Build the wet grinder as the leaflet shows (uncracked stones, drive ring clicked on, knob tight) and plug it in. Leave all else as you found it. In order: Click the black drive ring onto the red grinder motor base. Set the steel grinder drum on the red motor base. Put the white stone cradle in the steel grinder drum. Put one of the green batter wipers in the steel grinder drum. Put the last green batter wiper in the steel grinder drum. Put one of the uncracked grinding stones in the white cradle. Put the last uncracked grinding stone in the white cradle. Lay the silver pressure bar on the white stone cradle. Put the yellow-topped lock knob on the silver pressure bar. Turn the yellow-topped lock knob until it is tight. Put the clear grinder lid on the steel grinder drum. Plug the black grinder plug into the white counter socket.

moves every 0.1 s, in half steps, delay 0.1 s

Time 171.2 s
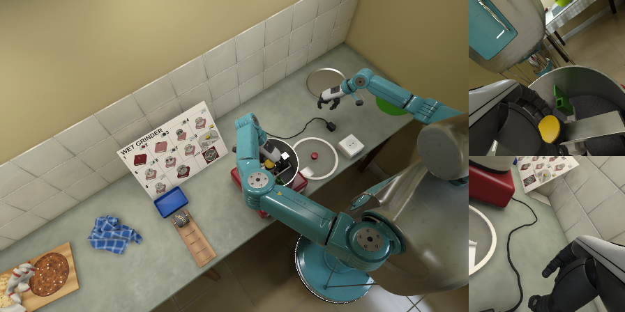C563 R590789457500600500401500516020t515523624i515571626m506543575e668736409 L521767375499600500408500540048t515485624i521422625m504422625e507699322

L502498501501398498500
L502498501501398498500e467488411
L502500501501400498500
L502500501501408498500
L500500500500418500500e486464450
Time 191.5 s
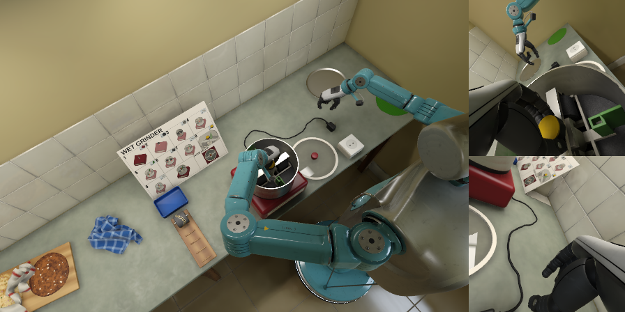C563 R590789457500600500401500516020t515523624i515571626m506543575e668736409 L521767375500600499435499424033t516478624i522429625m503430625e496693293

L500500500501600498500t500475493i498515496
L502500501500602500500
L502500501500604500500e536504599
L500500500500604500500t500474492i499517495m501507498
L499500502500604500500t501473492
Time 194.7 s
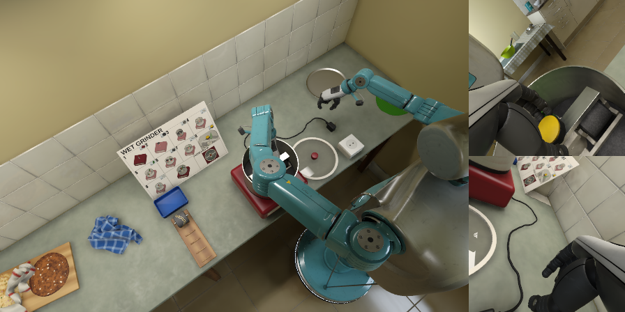C563 R590789457500600500401500516020t515523624i515571626m506543575e668736409 L521767375500600500452500588048t515485625i521422625m504422625e515698333

L502500501501404498500
L501500498500402500500e453500428
L501500498500402500500
L503498500501402498500
L502500501501400498500e462492407
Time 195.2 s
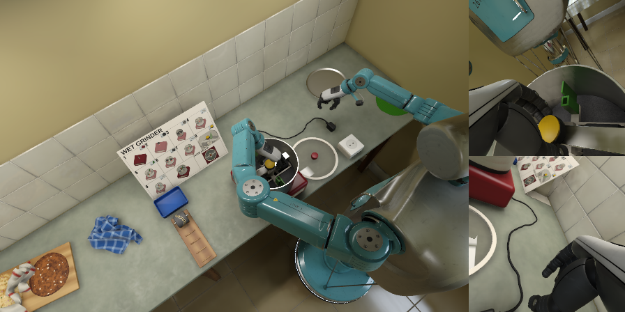C563 R590789457500600500401500516020t515523624i515571626m506543575e668736409 L521767375499600499401499516048t515485625i521422625m504422625e504699317

L502500501501400498500
L502498501503404500500
L502498501503406500500e482472431
L502500501503412500500
L502500501501428498500e493460477
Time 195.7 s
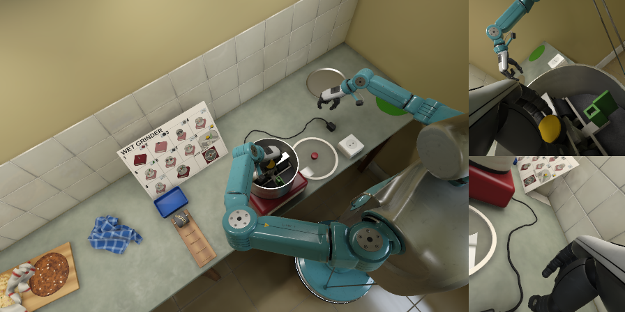C563 R590789457500600500401500516020t515523624i515571626m506543575e668736409 L521767375500600499427499432048t515485625i521422625m504422625e496695295

L503498500501440498500
L503498500501448498500e497482487
L503500500501454498500
L500500503500468500500t500494500i500505500m500505500
L499500502500484500500t500489500i500511500m500511500
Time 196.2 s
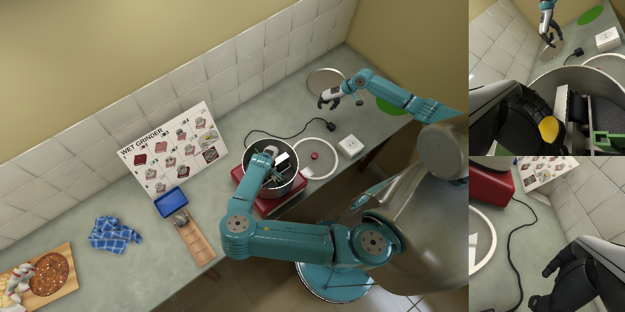C563 R590789457500600500401500516020t515523624i515571626m506543575e668736409 L522767375500600500474500403048t515485625i521422625m504422625e495689290

Lt500491499i499505500m501502500
Lt501480496i499510498m501503499
Lt503468490i499516495m501506497
Lt503466488i499519494m500509497
L500498503500514500500t503463486i499523492m500512496
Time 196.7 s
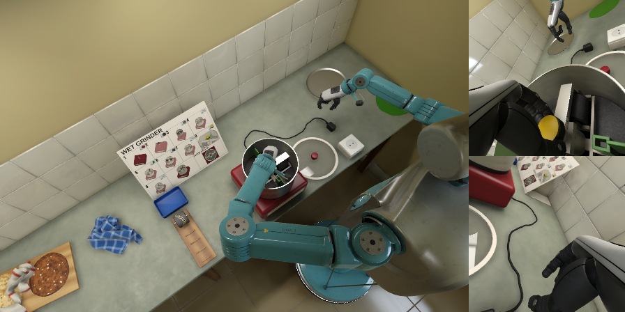C563 R590789457500600500401500516020t515523624i515571626m506543575e668736409 L522768375500600500481500402034t515478624i521429625m504428624e495689289

L500498503500536500500i499524493m500512497
L499500504500550500500e501500514
L499500504500556500500t502466487i500523493
L500500503500562500500t501468489i500520494m501509498
L500500503502568501500t500471491i500518495m501508498
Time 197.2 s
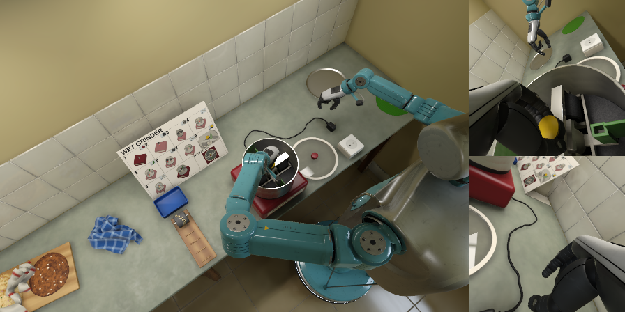C563 R590788457500600500401500516020t515523624i515571626m506543575e668736409 L522768375500600499451500413032t516477624i520430625m504429625e495690292

L500498503501572498500t500473492i500517495m500507498
L502498501501564498500t499475493i500515496m500507498
L502500501501552498500t499477493i500514496m500506498
L503500503500532500500
L503498503t499478494
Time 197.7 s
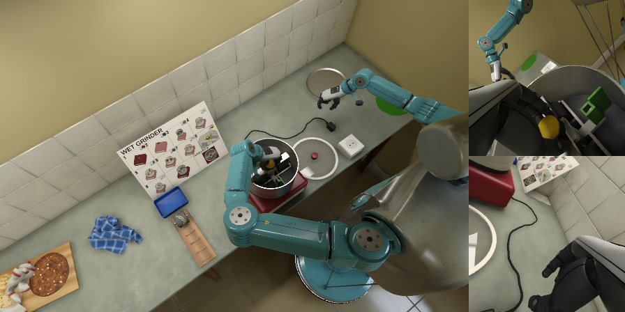C563 R590789457500600500401500516020t515523624i515571626m506543575e668736409 L521767375500600500412500453033t516478624i521429625m504429625e497697300

L503498503500504500500t499474493i499516496m501507498
Lt499471491i499517495
L502498501500504500500m500508498
L502498501500518500500
L502500501501536498500
